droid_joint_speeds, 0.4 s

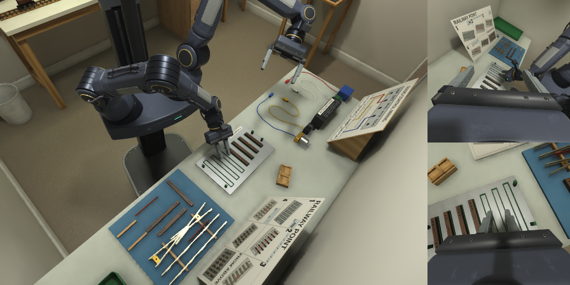R joints -44 72 14 98 82 -54 132, 421 160 76, 63 0 -78, -1 -100 0, 27. L joints 24 3 -27 94 44 90 78, 379 378 406, 47 -72 -52, -74 -64 20, 110. Torso joints 576. Base. Camera 842 -231 1015, -44 34 -83, 52 85 7

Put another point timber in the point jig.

[0.18, -0.07, -0.10, 0.01, 0.26, -0.18, 0.25, 0.76, 0.00, 0.00, 0.00, 0.00, 0.00, 0.00, 0.00, 0.00, 0.000, 0.000, 0.000, 0.000]
